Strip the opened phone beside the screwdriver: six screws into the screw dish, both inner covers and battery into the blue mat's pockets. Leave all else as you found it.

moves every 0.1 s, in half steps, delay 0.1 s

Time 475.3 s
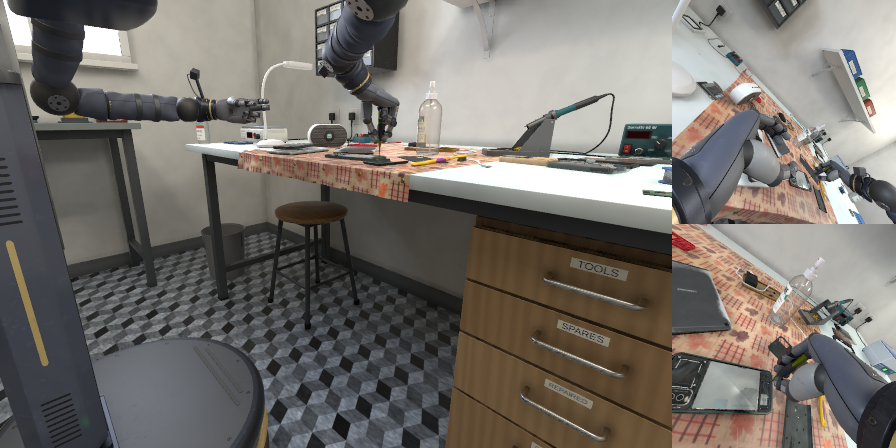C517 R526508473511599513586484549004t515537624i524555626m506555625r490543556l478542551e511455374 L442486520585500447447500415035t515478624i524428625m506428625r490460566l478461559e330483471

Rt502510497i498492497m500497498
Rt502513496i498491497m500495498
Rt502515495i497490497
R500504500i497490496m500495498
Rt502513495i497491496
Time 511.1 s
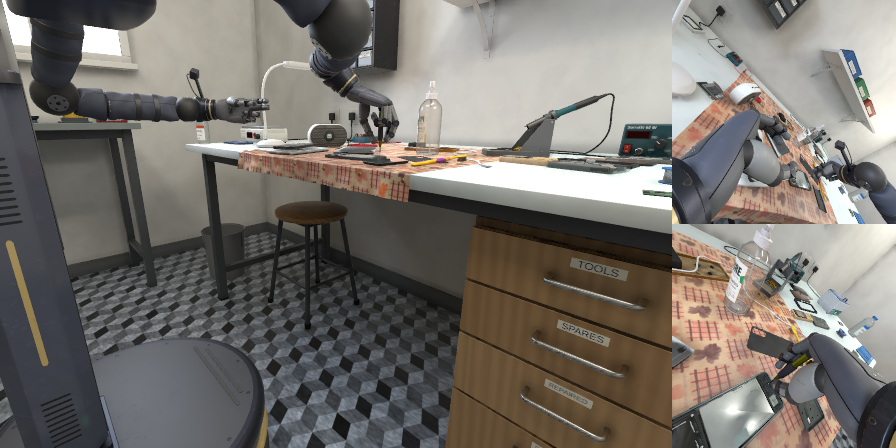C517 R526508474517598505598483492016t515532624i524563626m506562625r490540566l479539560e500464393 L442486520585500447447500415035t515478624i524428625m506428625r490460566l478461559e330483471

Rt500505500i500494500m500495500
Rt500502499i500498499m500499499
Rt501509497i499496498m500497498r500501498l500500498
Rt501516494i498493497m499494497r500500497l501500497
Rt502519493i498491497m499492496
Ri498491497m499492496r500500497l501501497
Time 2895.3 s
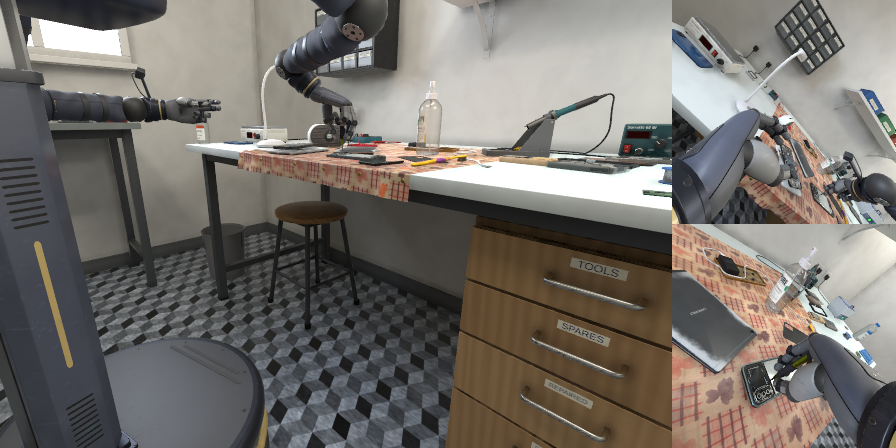C517 R502508492515599501599485498007t515536624i524558626m506557625r490540566l479539560e510451423 L403486529597500475475500403035t515478624i524428625m506428625r490460566l478461559e312483448

Rt501509497i498494498m500497498r500500497l500500497
Rt502515494i498490497m499494496
Rr500500497l501500497
R498502499t501515494i498489496m500494497r500500497l501501498
R500502500m500496499l501501498
Rt501514495r500500497l500500498
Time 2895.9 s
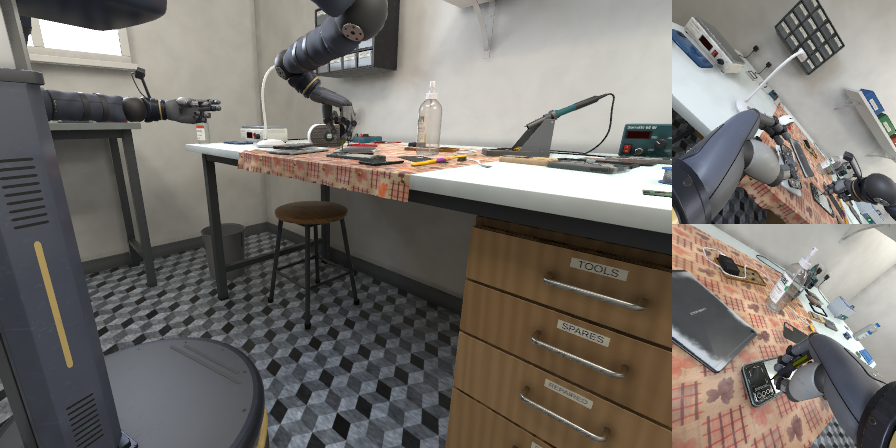C517 R502508492515599501599485499003t515538623i524557626m506554623r490540562l479540556e510451423 L403486529597500475475500403035t515478624i524428625m506428625r490460566l478461559e312483448

Rt501513496i498491497m500497499r500500497l500500498
Rt502515495i497490497m500496499l500500498
Rr500501497l500501498
Ri497489496l500501498
Ri498489496
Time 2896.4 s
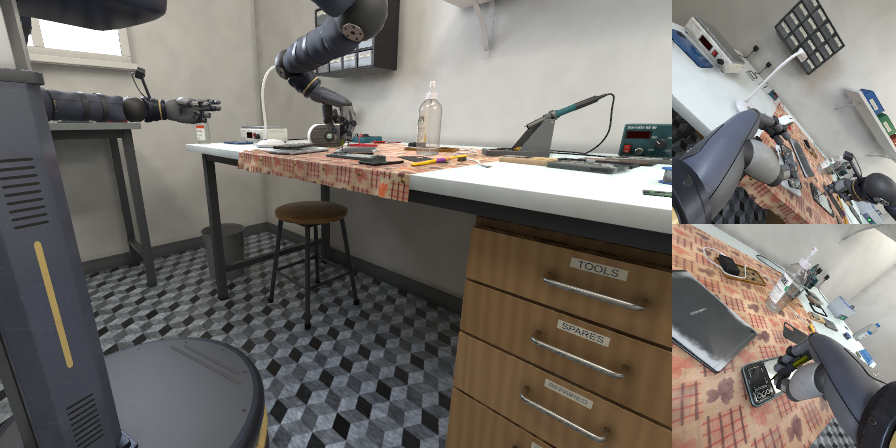C517 R502508492515599501599485499003t515538624i524557626m506554624r490541558l479540553e510451423 L403486529597500475475500403035t515478624i524428625m506428625r490460566l478461559e312483448

Rt501513496i498491497m500497499r500501499l500501499
Rt501511496i498492497m500498499l500501499
Ri498492497r499501499
Rt501509497i499492497m500499499r499501499
Ri499493497
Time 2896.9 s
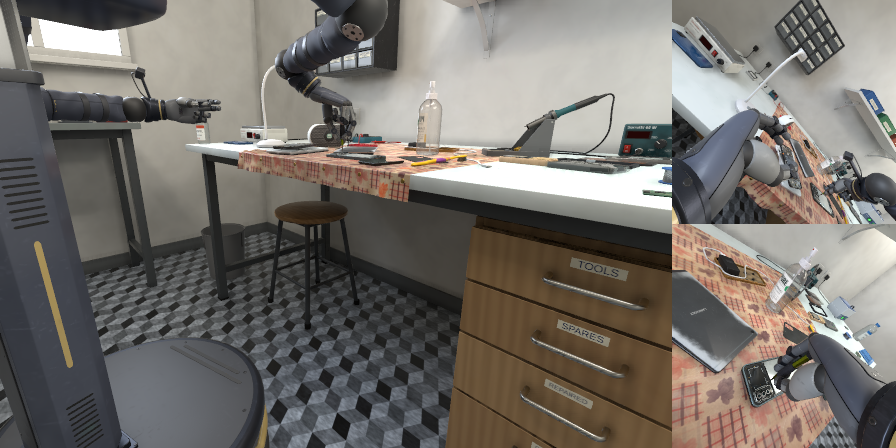C517 R502508492515599501599485499003t515537624i524557626m506554624r490542556l478542551e510451423 L403486529597500475475500403035t515478624i524428625m506428625r490460566l478461559e312483448

Rt501510497i498492497r500501500
Rt501511496m500498499
Rt501513495i497491497m500497499
R500500500t502514495i497490496
R500496500t502515495m500496499
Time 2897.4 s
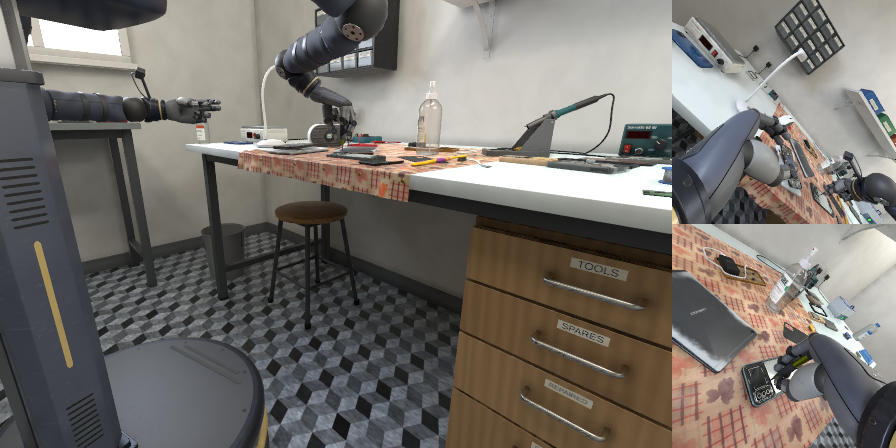C517 R502508492515599501599485499003t515538624i524557626m506555624r490543556l478542551e510451423 L403486529597500475475500403035t515478624i524428625m506428625r490460566l478461559e312483448

R501494498t501512496m500497499
Rt501510497i498492497m500499500
Rt501509497
hold
R502502501i499492498
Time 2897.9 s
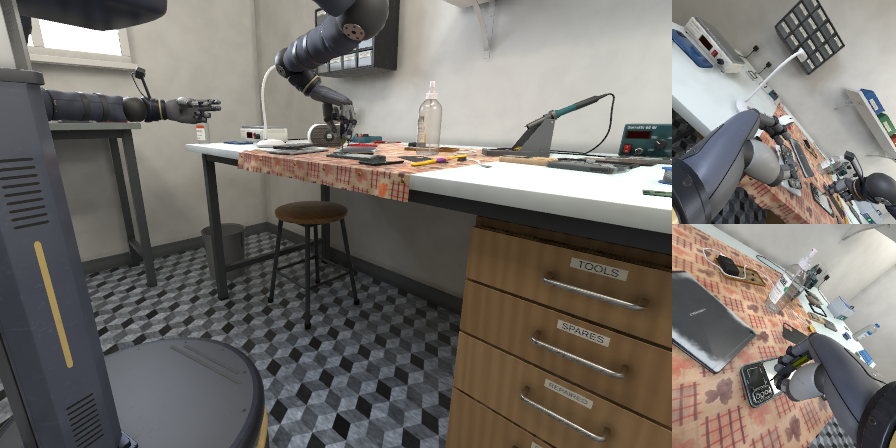C517 R502507492515599501599485499003t514537624i524557626m506555625r490543556l478542551e510451423 L403486529597500475475500403035t515478624i524428625m506428625r490460566l478461559e312483448

R502506501t501508498
R500506500
Rt501507498i498494498m501500500
hold
Rt501504499i498495498m500501501r500499501l501499501
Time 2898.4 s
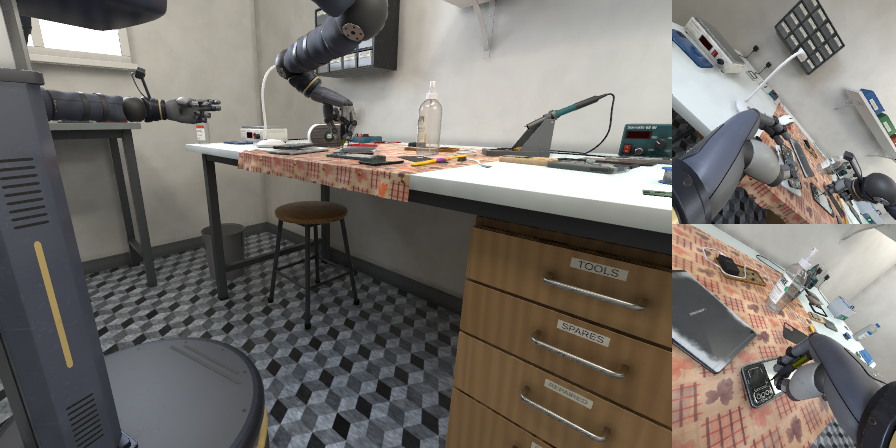C517 R503508492515599501599485499004t514537624i524556626m506555625r490543556l478542551e510451423 L403486529597500475475500403035t515478624i524428625m506428625r490460566l478461559e312483448

Ri499495498r500499503l501499502
Rm500501500l501499503
Rt501503499r500499503
Ri499496498r500499502l500499502
Rt502504499m500499500
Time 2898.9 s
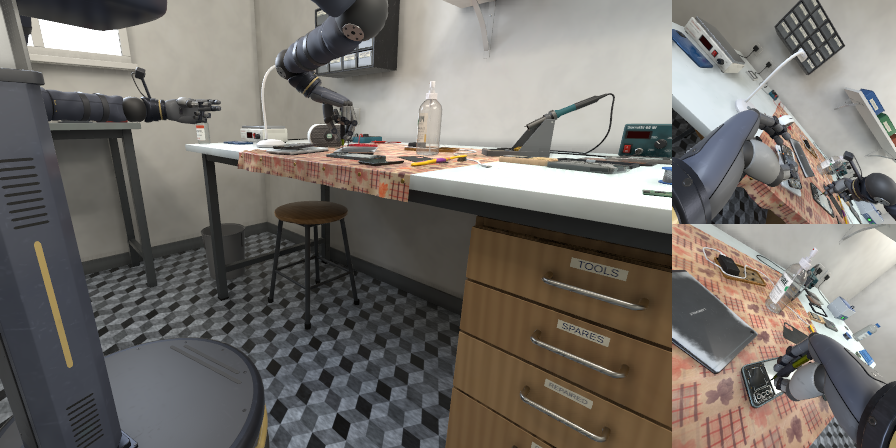C517 R502508492515599501599485499005t514537624i525557626m506557625r490541560l479541554e510451423 L403486529597500475475500403035t515478624i524428625m506428625r490460566l478461559e312483448

Rt502507498i498494498m500497499
R500502500t502511496i498492497m500495498r500501498l500501499
Rt502513496i498491497l501501498
Rt502512496r500501497
Rl500501498
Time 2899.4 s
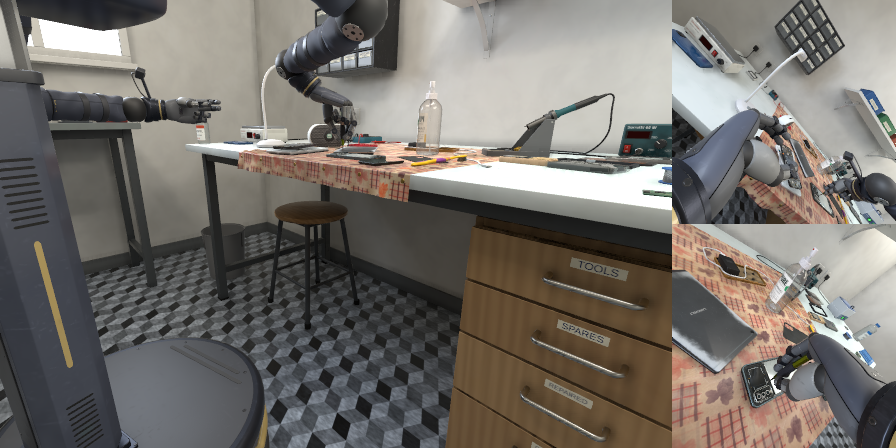C517 R502508492515599501599485499003t515538624i525556626m506556625r490542559l478541553e510451423 L403486529597500475475500403035t515478624i524428625m506428625r490460566l478461559e312483448

Rt502511496r500501498
R500500500t502510497l500501498
R500496500t502509497i497492497m500497498
R500494500t502507498i498493498m500497499
Rt502506498i498494498m500498499
Rl500499501
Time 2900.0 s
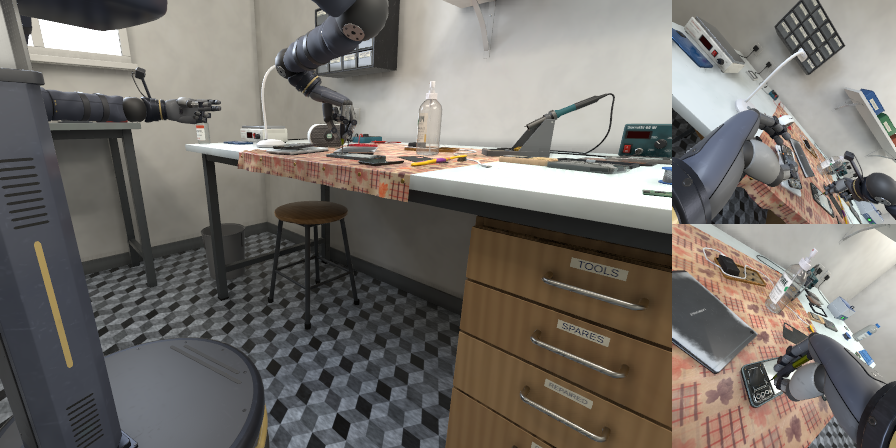C517 R502507492515599501599485499004t515537624i525556626m506556625r490543556l478542551e510451423 L403486529597500475475500403035t515478624i524428625m506428625r490460566l478461559e312483448

Rr500500501
R500502500t502506498i498495498m500499499
R500506500
R500506500t502508498i498494498m500498499
Rt502510497i498492497m500497499r499500499
Rt502511496
hold
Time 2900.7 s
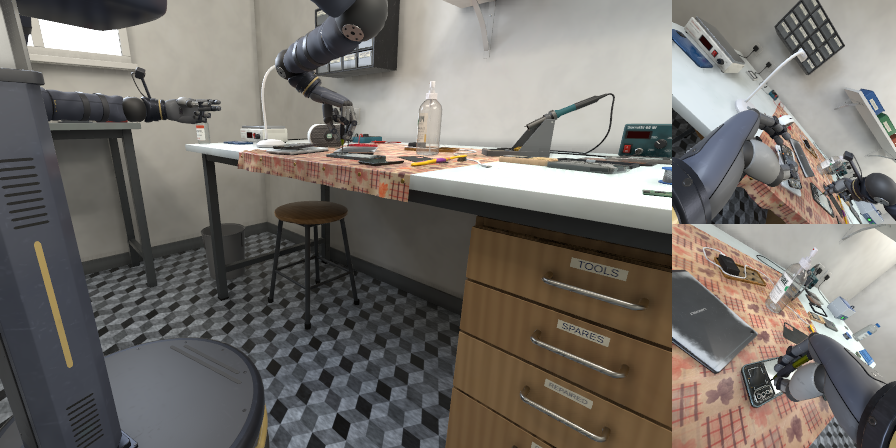C517 R502508492515599501599485499004t515537624i524557626m506556625r490543557l478541552e510452423 L403486529597500475475500403035t515478624i524428625m506428625r490460566l478461559e312483448

Rt502510497l500501499
R500502500t503511496m499496498
Rt503514496i498490497m499495498
Rt503516494i498489496m500494497
hold
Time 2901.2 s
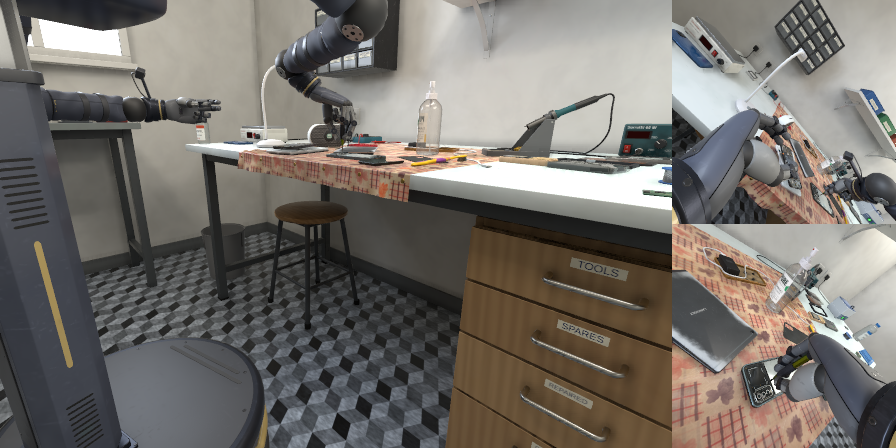C517 R502508492515599501599485499003t515537624i524556626m506555625r489543556l478542551e510452423 L403486529597500475475500403035t515478624i524428625m506428625r490460566l478461559e312483448

Rt503514495i498490496m500495498
Rt503512496i498491497m500496498
Rt502511496i498492497
Rm500497498
Rt502509497i497493497m499497499
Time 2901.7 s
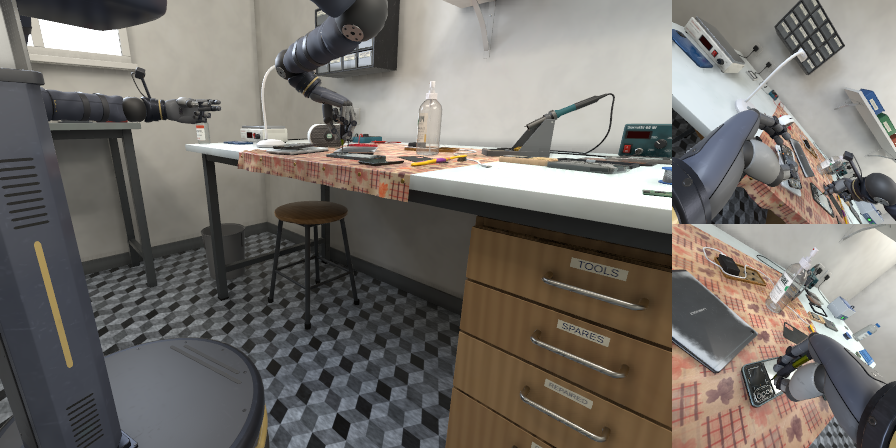C517 R502508492515599501599485499003t515538624i525556626m507555625r489543556l478542551e510452423 L403486529597500475475500403035t515478624i524428625m506428625r490460566l478461559e312483448

R500500500
R500496500t502510497
R502494501
Rt502508498m501498499
hold
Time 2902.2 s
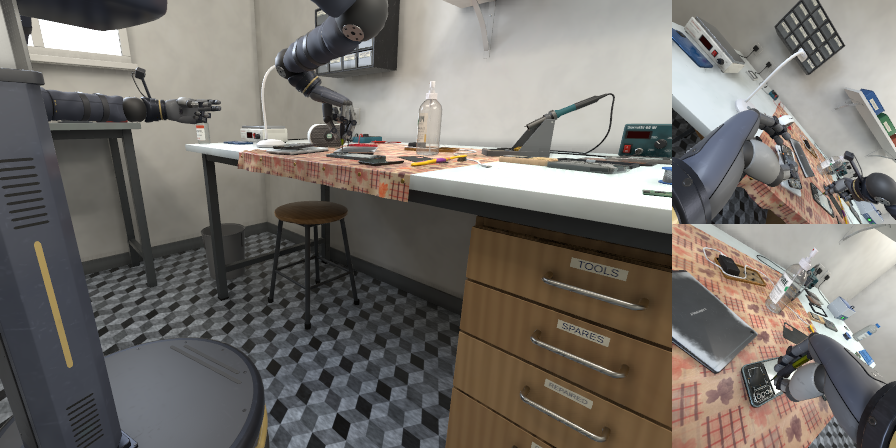C517 R502507492515599501599485499004t515537624i524556626m505555625r489543556l478542551e510451423 L403486529597500475475500403035t515478624i524428625m506428625r490460566l478461559e312483448

hold
R500502500i499493498m500499499
R500506500i499494498
R500506500t502507498
Rt501506498l501499501
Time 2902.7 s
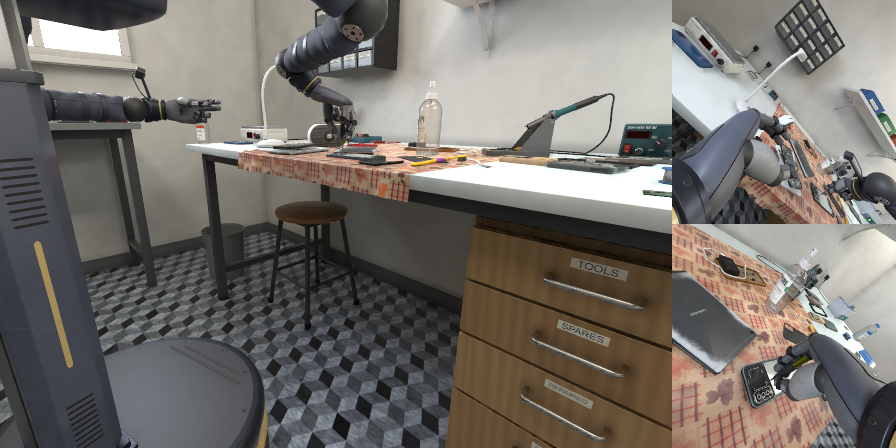C517 R502508492515599501599485499004t515537624i524557626m506556625r489543556l478542551e510452423 L403486529597500475475500403035t515478624i524428625m506428625r490460566l478461559e312483448

Rr500500501
hold
hold
Rt502510497i498493497m500497499
Rt502511496i498492497r500500499
Rt502512496i498491497m500496498l500501499
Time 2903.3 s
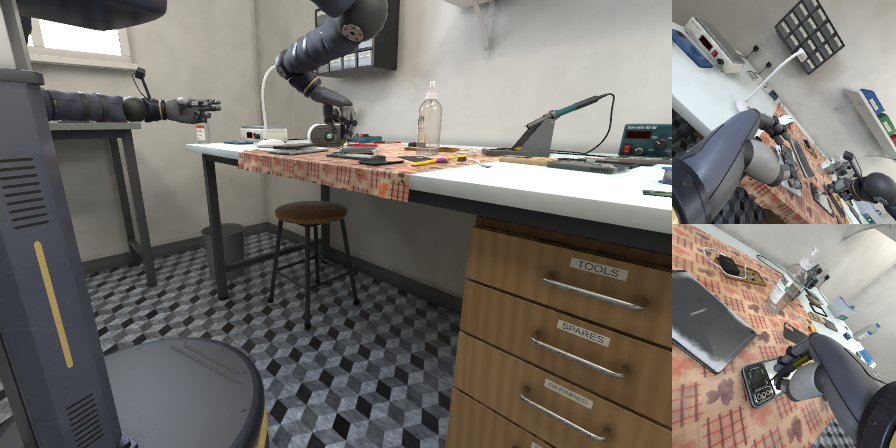C517 R502508492515599501599485499004t515537624i524556626m506556625r490543557l478541552e510452423 L403486529597500475475500403035t515478624i524428625m506428625r490460566l478461559e312483448

Rt502511496i498492497
Rt502512496i498491497r500501499
R500502500t502510497i498492497m500497499
Rt502508497i498493497m500498499
R500498500t502509497m500497499
R500494500t502510496i498492497
hold
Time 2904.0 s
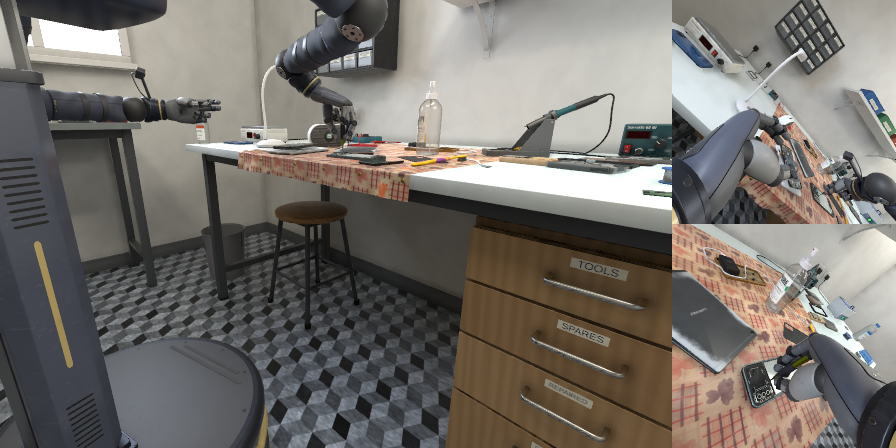C517 R502508492515599500599485499004t515537624i524556626m506556625r490543556l478542551e510452423 L403486529597500475475500403035t515478624i524428625m506428625r490460566l478461559e312483448

Rt502510497
Rt502511497
hold
R500504500
R500506500
Rt502509497
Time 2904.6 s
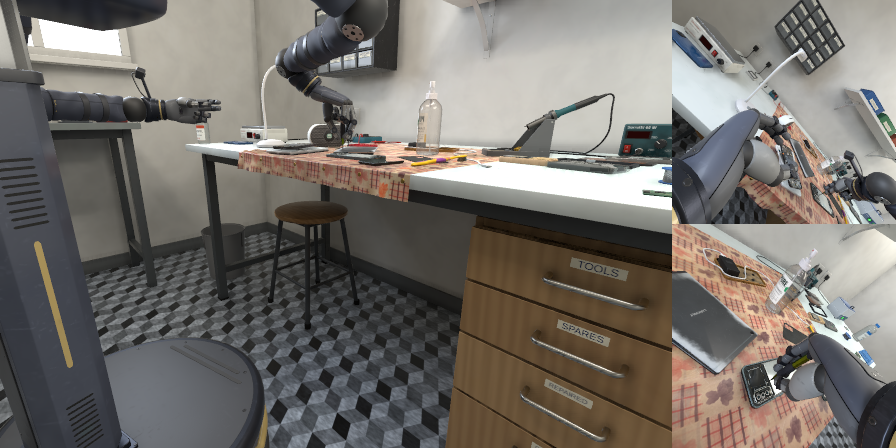C517 R502508492515599501599485499003t515538624i525556626m507556625r490543556l478542551e510452423 L403486529597500475475500403035t515478624i524428625m506428625r490460566l478461559e312483448

Rt501508498i498493498
R500502500t501507498m500498499
Ri498494498
Rt501507498
Rt502506498r500499501l501499501
hold
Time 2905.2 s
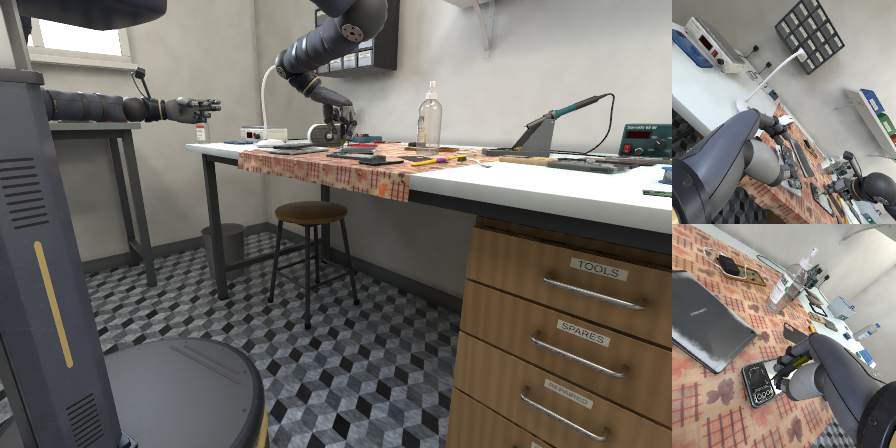C517 R502508492515599501599485499004t515537624i525556626m507556625r490543556l478542551e510452423 L403486529597500475475500403035t515478624i524428625m506428625r490460566l478461559e312483448

Rm500499499
Rm500498499
Rt501508498i498493498
Rt502510497i498492497m499496499
Rt502511497r500501499
Rt502509497l500501499
Rt501508498i498494498m500498499
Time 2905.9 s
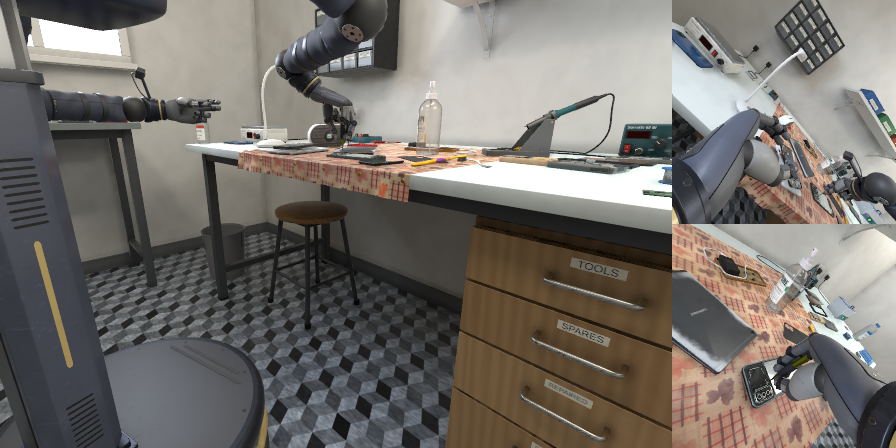C517 R502508492515599501599485499003t515537624i525556626m506555625r490543557l478541552e510452423 L403486529597500475475500403035t515478624i524428625m506428625r490460566l478461559e312483448

R500498500t500506498i498495499
R501494498l500500501
Rt500504499i499496499m500499499r500499501l501499501
Rt501503499r500499502l501499502
Ri499497498m500500499r500499503l501499503
Rt501502499i499497499r500499503
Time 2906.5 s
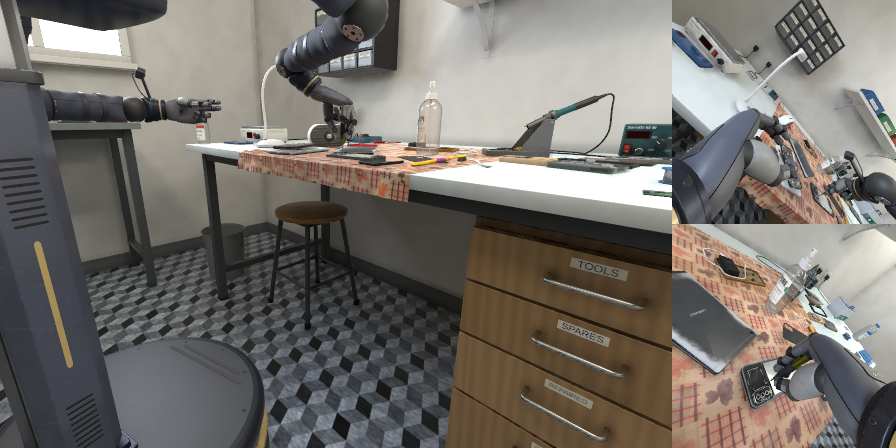C517 R502507492515599501599485499004t515537624i524556626m506556625r490542557l478541552e510452423 L403486529597500475475500403035t515478624i524428625m506428625r490460566l478461559e312483448

R500504500t501504499i499497499r500499503l500499502e502494501
R500506500t501507498i499495498m500498499r500499501
Rt502511497i498493498m500496499r500500499l500500499
R498502499r500501497l501501498
Ri498493498
